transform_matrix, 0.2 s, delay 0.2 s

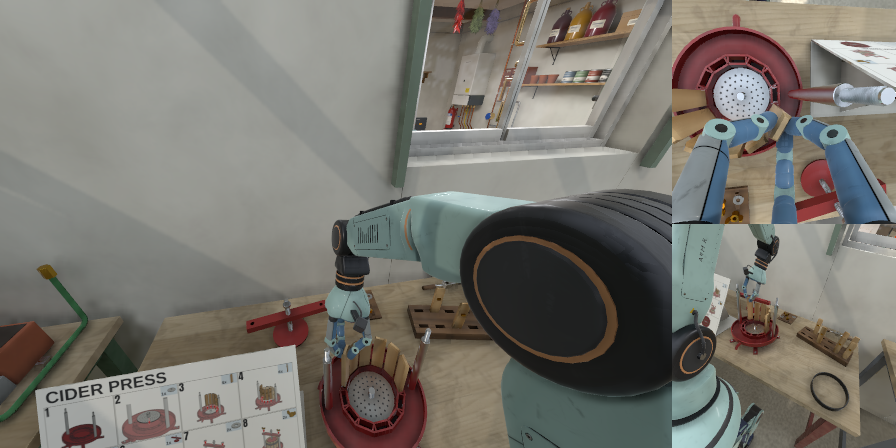R 360 122 198, -35 14 -93, 49 87 -5, 4, tips 0 -16 146, 4 5 145, -7 5 144. Base. Camera 66 193 693, 85 -16 -50, -18 -98 0
matrix: -0.799 0.488 -0.352 0.360 0.470 0.871 0.142 0.122 0.376 -0.052 -0.925 0.198; gripper: 0.004; thumb: 0.000 -0.016 0.146; index: 0.004 0.005 0.145; middle: -0.007 0.005 0.144
base: 0.000 0.000 0.000

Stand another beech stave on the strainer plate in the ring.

matrix: -0.804 0.471 -0.362 0.362 0.451 0.881 0.145 0.121 0.387 -0.047 -0.921 0.195; gripper: 0.000; thumb: 0.000 -0.001 0.138; index: -0.011 -0.007 0.133; middle: 0.008 -0.005 0.133
